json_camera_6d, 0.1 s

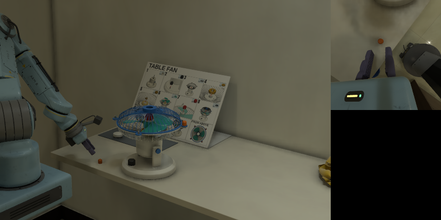R -261 145 1772, 55 76 33, 16 30 -94, 29. Camera 735, 2 -95 -30
{"arm": {"position": [-0.261, 0.145, 1.772], "rotation": [0.818, -0.573, -0.039, 0.162, 0.295, -0.941], "gripper": 0.029}}

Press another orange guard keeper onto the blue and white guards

{"arm": {"position": [-0.262, 0.147, 1.773], "rotation": [0.819, -0.572, -0.038, 0.164, 0.297, -0.941], "gripper": 0.029}}
